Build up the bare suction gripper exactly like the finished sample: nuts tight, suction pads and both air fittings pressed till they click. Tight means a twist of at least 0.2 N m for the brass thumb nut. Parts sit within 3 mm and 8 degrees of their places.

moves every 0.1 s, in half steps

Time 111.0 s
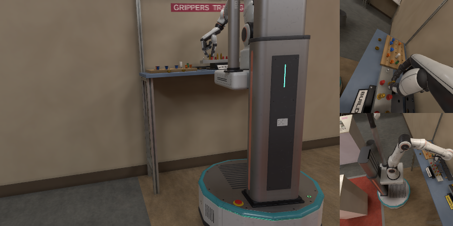C512 R570494705505600499401505510000t529550679i530578676m508556591r486553583l470553578e607390612

Rt511490498
R501500498t514492496i499508500m501501509
Rt501496499i500508500m500502509
Rt493501500i501505501m500502509
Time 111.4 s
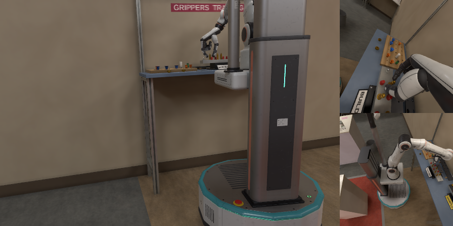C512 R570494705505600499401505510011t541539676i529586676m509556603r486553583l470553578e607390612

Rt490503502i501503502m500502510
Rt494505501i501498502m500502509
Ri500499501m500501507
Rt499502500m500500506
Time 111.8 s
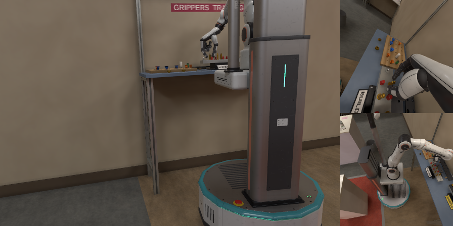C512 R570494705505600499401505510009t531543677i530588678m509559615r486553583l470553578e607390612

Rm500498505
Rm500498504
Rm500498504
R501496498m500499505
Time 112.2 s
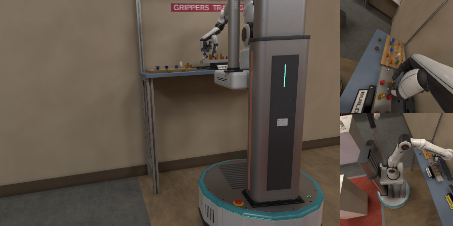C512 R570494705505600499401505510008t531543677i530588678m509557622r486553583l470553578e607390612

R501480498m500499505
R501462498m500499505
R503446504502508501500m499499505
R505442512501516503500m499499505
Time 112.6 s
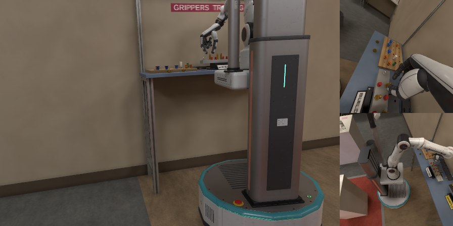C512 R570486706504600500401504514007t531543677i530588678m508555629r486553583l470553578e607389609

R508458520503526504500m500500505
R507486524503532504500m500500505
R506504526503534504500m500500505
R508508527504534505500m500500505
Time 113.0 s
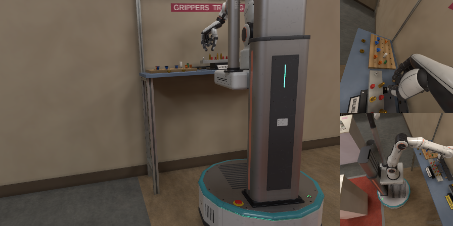C512 R571483712501600500407501536007t531543677i530588678m508555635r486553583l470553578e608388606

R508506527507536504500m500500505
R509506525507536504500m500500505
R509506525507536504500m500500505
R508508527507536504500m500500505
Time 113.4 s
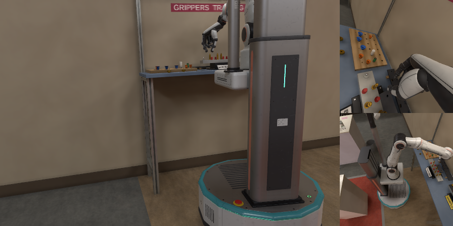C512 R572484718499600504420497560007t531543677i530588678m508555642r486553583l470553578e608387603

R506508526505534503500m500500505
R506508526505534503500m500501505
R506506526507536504500m500501505
R507506524507536504500m500501505
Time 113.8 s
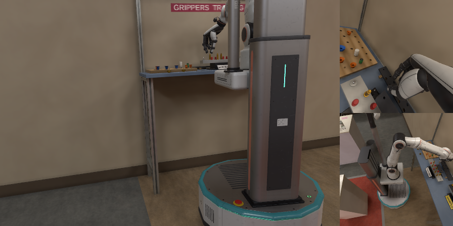C512 R574486725497600507439493579008t531543677i530588678m508556648r486553583l470553578e607387602

R507506524505534503500m500501505
R507508524505534503500m499501505
R506512526505536503500m499502505
R506520526507534504500m500502505
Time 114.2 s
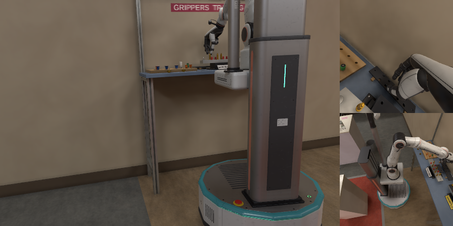C512 R575488731496599510461489592008t531544677i530588678m507558655r486553583l470553578e606387602

R506544523506530501500m500502505
R505566516504524500500m500502505
R502566508504514500500m500502504
R502548501
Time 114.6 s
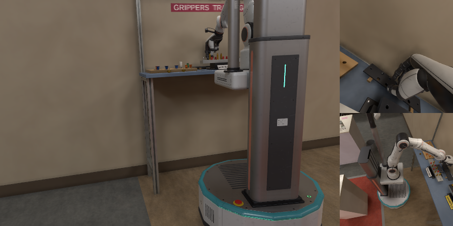C512 R576500735496599513475487596010t531544677i530588678m507560661r486553583l470553578e605388607

R501524498
hold
R500500496500500500500
hold
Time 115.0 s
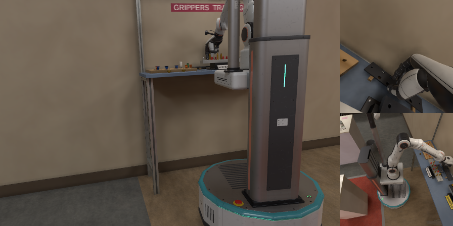C512 R576502735496599513475486596010t531544677i530588678m507561662r486553583l470553578e604389609

hold
Rt500514499i500509500
Rt503534488i499508500
Rt503538484i499509500
Rt504536481i500511500
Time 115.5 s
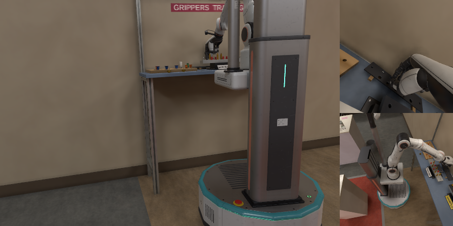C512 R576503735496599513475486596000t533573668i529596678m507561662r486553583l470553578e604389609

Rt505532476i500511500
Rt505529474i500512500
Rt504524476
Rt502516483
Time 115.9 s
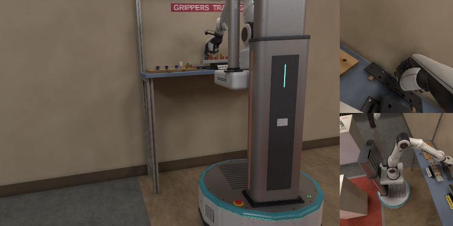C512 R576503735496599513475486596000t538607643i530613678m507561662r486553583l470553578e604389609

Rt501511489
Rt501508492
Rt501507493
hold
Rt501506495
Rt501507493
hold
Rt501507492
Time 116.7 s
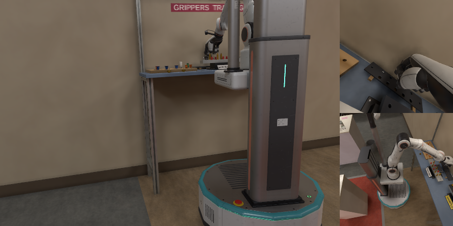C512 R576503735496599513475486596000t539611641i529617678m507561662r486553583l470553578e604389609

hold
Rt501507491
Rt501507488
Rt500508483
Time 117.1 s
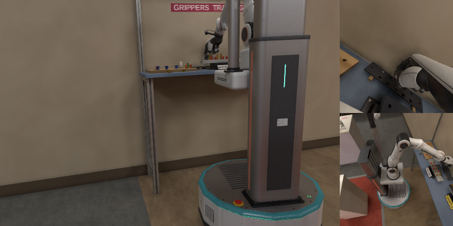C512 R576503735496599513475486596000t540610640i529618678m507561662r486553584l470553578e604389609

Rt500508485
Rt499507489
hold
hold
hold
Rt500507491
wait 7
R502508496
R502518496
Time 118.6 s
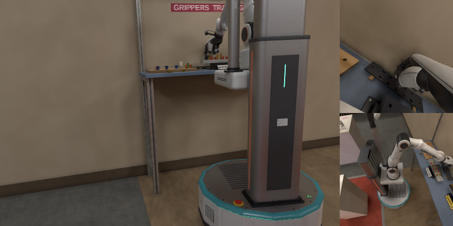C512 R576504734496599513475486596000t540610638i529618678m507561662r486553584l470553578e604389609

R501526494
R501526494
R501526494
R502520496
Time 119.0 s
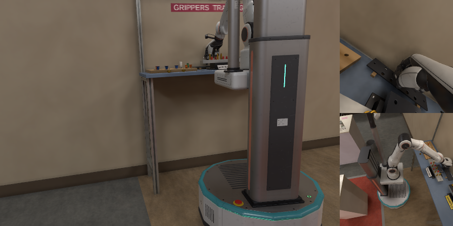C512 R576510734496599513475486596000t540610637i529618678m507561662r486553584l470553578e604390611

R502512496
hold
hold
hold
hold
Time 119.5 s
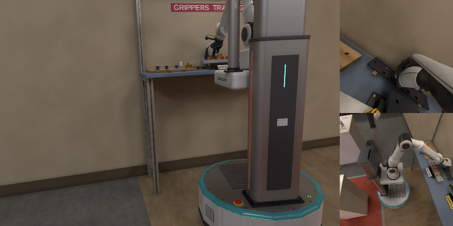C512 R576511734496599513475486596000t540610637i529618678m507561662r486553584l470553578e604390612

R501502498
R501504498
R501506498
R502506496i501490500
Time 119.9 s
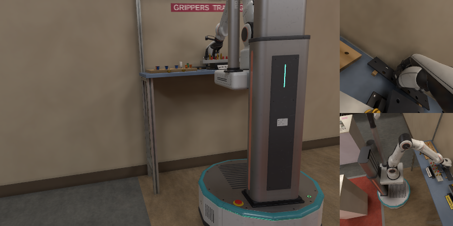C512 R576512734496599514475486596000t540610637i529618678m507561662r486553584l470553578e604390613

R501498498i501488500
hold
R501498498
hold
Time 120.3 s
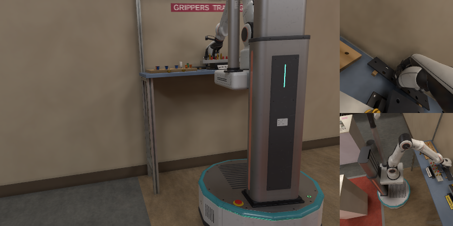C512 R576512734496599514475486596000t541610638i530618678m507561662r486553584l470553578e604390613

hold
hold
R497498489
R492498485
R490498481
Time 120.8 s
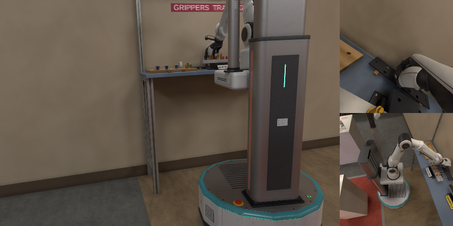C512 R575511732496599513475486596000t541610638i530618678m507561662r486553584l470553578e604390611

R492500482
R492500482
R492500482
R490500481
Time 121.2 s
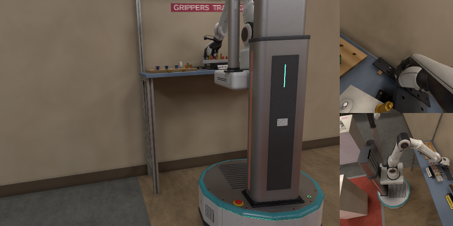C512 R573511729496599514475486596000t541610637i530618678m507561662r486553584l470553578e603389609

R490500481
R492502482
R492502485500502500500
R497500489
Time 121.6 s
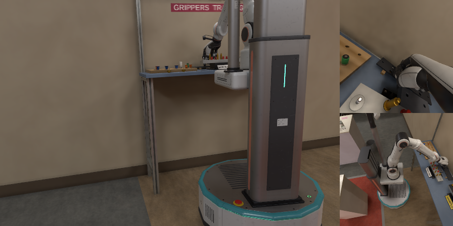C512 R570511725496599514476486596000t541610637i530618678m507561662r486553584l470553578e603388607

hold
hold
hold
hold
R501494498
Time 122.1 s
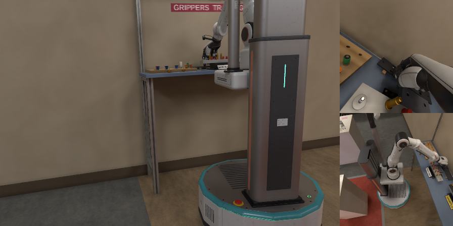C512 R570511725496599514476486596000t541610637i530618678m507561662r486553584l470553578e603388606

R501488498500498500500
R501484498
R501482498
R501482498
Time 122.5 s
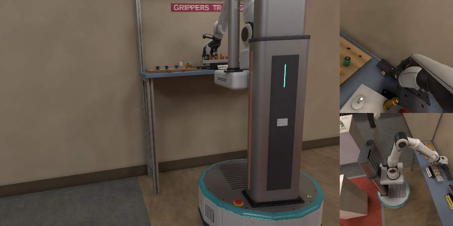C512 R570509725496599514475485596000t541610637i530618678m507561662r486553584l470553578e603388605

R495482502496500500500
R490480506490500497500
R490478510487498495500
R492476514485498494500
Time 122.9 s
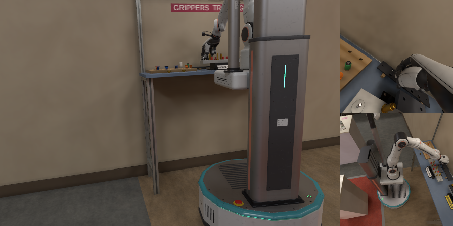C512 R568505726496599509473490596000t541610637i530618678m507561662r486553584l470553578e603388605

R495490513487500495500
R496510507490500497500
hold
R500502500
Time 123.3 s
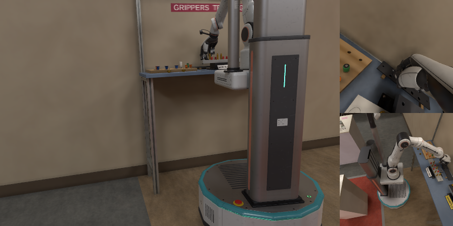C512 R567506727499600502473498596000t541610637i530618678m507561662r486553584l470553578e602389609

hold
hold
Rt497499500i500507501m500509507
Rt493479519i500510500m500513509
Rt492473525i500511500m500514509
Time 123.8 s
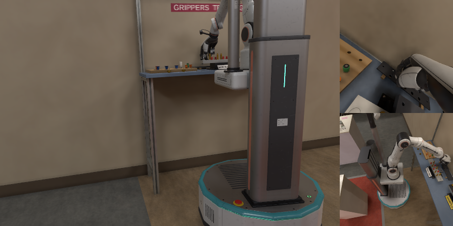C512 R567506727499600502473498596000t538607641i530623678m508568668r486553584l470553578e602389609

Rt492475522i500509500m499514508
Rt492477514i500506500m499514507
Rt492478510m499514505
Rt493474511m500512503
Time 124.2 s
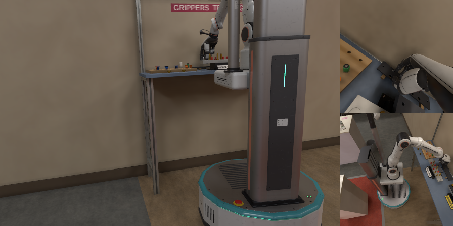C512 R567506727499600502473498596015t527574666i530633678m507586677r486553584l470553578e602389609

Rt494473509m500512502
Rt496479507m500512502
Rm500512501
Rm500512501
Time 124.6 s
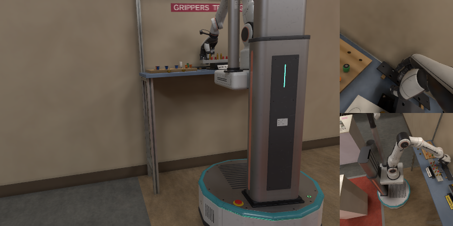C512 R567506727499600502473498596050t521546676i530633678m507601679r486553584l470553578e602389609

Rt500499500m499512500
Rm499510499
Rm499512500
Rm500513500
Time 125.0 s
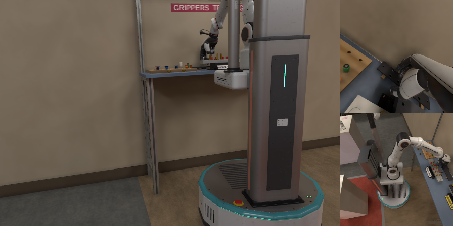C512 R567506727499600502473498596058t521545677i530633678m506615679r486553584l470553578e602389609

Rm500513500
Rm500512499
Rm500509499
Rm500506499
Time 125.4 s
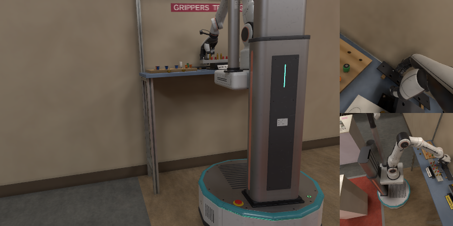C512 R567506727499600502473498596065t521545676i530633678m506630679r486553584l470553578e602389609

Rm500508498
Rm500509498
Rm500510498
Rm501509498
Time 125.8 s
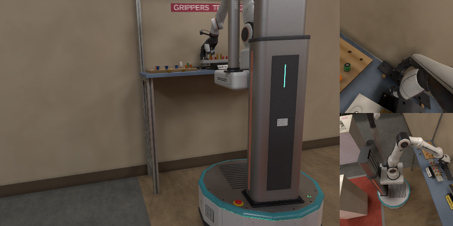C512 R567506727499600502473498596068t521545676i530633678m506634677r486553584l470553578e602389609

Rm501507499
R500492504m501505499
R500490504m500502500
R500476504m499499501
R501462503501500498500m499496501
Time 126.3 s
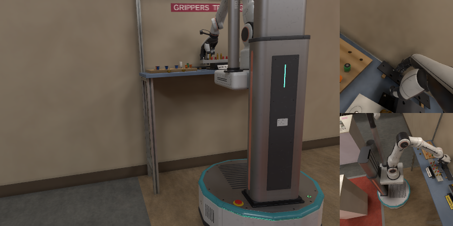C512 R567505727499600502474498596068t521545676i530633678m506635678r486553584l470553578e602389608

R503454499500508500500m498495501
R507456495498516499500m499495500
R513466493498524499500m500499500
R514480499498530499500m501502499
